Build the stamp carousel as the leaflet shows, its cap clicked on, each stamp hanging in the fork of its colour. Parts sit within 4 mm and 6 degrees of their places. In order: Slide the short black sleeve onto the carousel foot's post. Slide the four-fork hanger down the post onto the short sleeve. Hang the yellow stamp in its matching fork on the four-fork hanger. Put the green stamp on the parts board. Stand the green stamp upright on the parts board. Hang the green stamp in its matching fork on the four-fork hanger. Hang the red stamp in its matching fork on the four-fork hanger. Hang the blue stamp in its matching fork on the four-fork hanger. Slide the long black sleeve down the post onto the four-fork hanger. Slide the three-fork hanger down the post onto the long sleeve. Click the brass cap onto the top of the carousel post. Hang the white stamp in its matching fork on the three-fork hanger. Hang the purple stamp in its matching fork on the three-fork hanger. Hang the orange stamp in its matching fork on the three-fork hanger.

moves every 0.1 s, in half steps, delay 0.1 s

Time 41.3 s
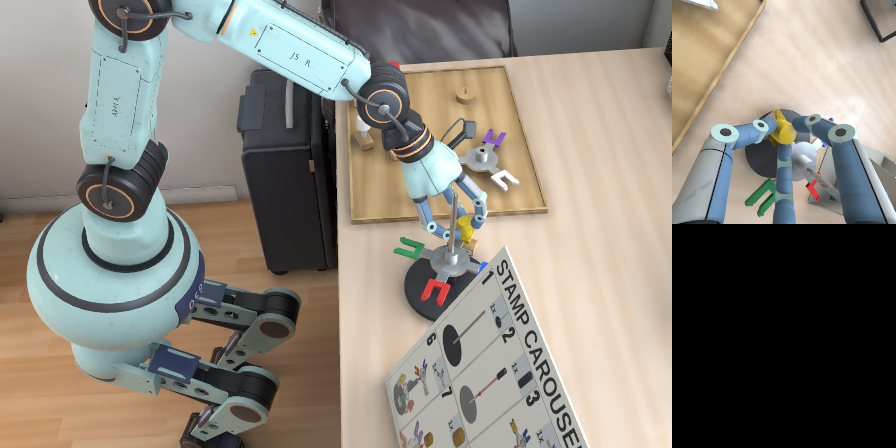C548 R535706426547585478502474403022t500482646i517509646m483510646e429614451

R515500491497534500500
R514500492500530500500
R512500493500524500500
R506500495500516500500
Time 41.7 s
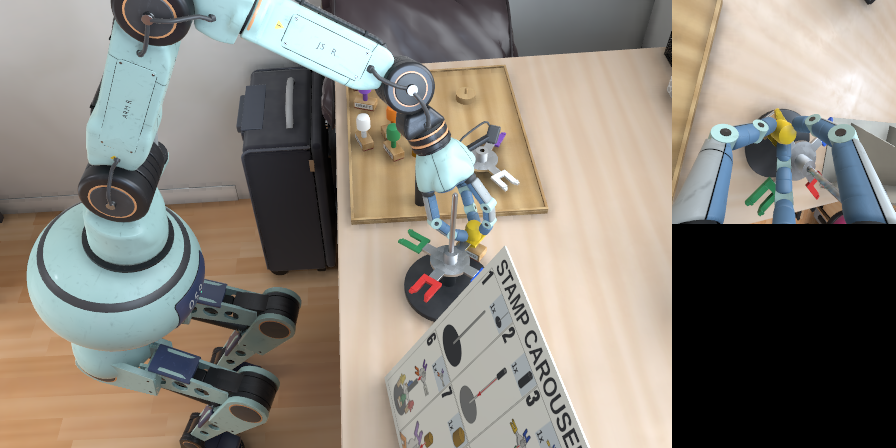C548 R539706424540585466477474406022t500482646i517509646m483510646e435616451

R503502498
hold
R500500500
hold
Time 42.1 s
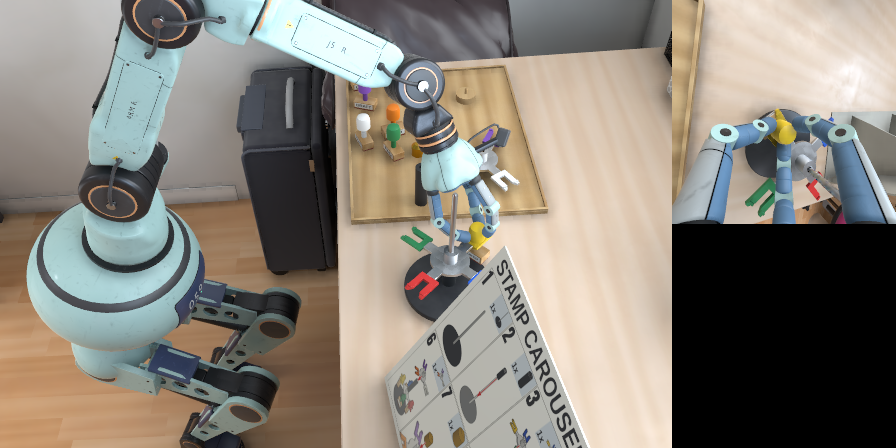C548 R540706423538585464471474408022t500482646i517509646m483510646e437617451

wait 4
Rt500504498i495498498m505497498
Rt500501500i499500500m501500500
Rt500498500i502501500m498501500
Rt500496500i504502500m496502500
